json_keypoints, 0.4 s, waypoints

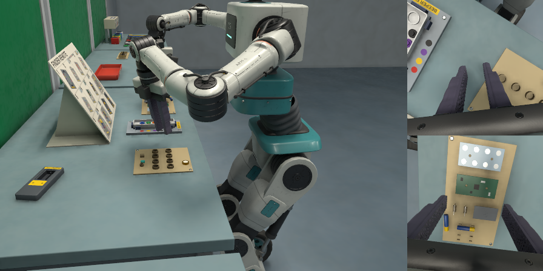R 401 -279 880, 1 0 -100, 100 6 1, 98. L 367 150 860, -18 -17 -97, -68 73 -1, 29. Base. Camera 334 1197 1252, -8 -93 -37, -100 8 2
{"right": {"points": [399.9, -279.2, 1000.0, 341.6, -282.4, 879.7, 459.7, -275.7, 880.3]}, "left": {"points": [388.4, 171.1, 976.0, 350.3, 168.1, 859.6, 383.6, 132.2, 859.9]}, "base": [0.0, 0.0, 0.000]}

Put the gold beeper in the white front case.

{"right": {"points": [399.7, -278.9, 1000.2, 341.3, -282.2, 879.8, 459.4, -275.5, 880.5]}, "left": {"points": [337.0, 240.3, 975.1, 318.6, 260.6, 855.7, 333.9, 214.1, 855.5]}, "base": [0.2, 0.0, 0.000]}
